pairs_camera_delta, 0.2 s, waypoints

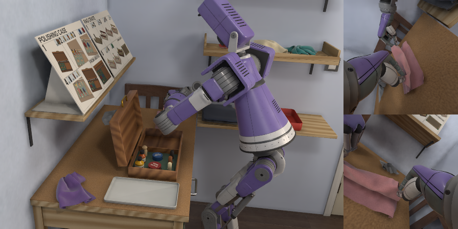R -29 -52 2065, -51 80 33, -86 -45 -23, 0, tips 15 41 123, 17 55 124, 7 45 63, -10 43 56. L -21 22 1891, -46 82 33, 14 44 -89, 0, tips 15 -41 123, 19 -54 124, 6 -45 63, -10 -43 56. Base. Camera 826, 5 -92 -39

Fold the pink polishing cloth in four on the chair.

R: position x=+10 y=+10 z=+5 rotation rx=-0.1 ry=+0.0 rz=+0.7 thumb thumb_x=+3 thumb_y=+17 thumb_z=-7 index index_x=+2 index_y=-15 index_z=-6 middle middle_x=+0 middle_y=-1 middle_z=+1 ring ring_x=+0 ring_y=+0 ring_z=+0 | L: position x=+10 y=+10 z=+4 rotation rx=-1.3 ry=+0.5 rz=+2.6 thumb thumb_x=+3 thumb_y=-15 thumb_z=-6 index index_x=+0 index_y=+16 index_z=-7 middle middle_x=+0 middle_y=+1 middle_z=+1 ring ring_x=+0 ring_y=+1 ring_z=+1 | base forward=+0 left=+0 turn_left=+0.0
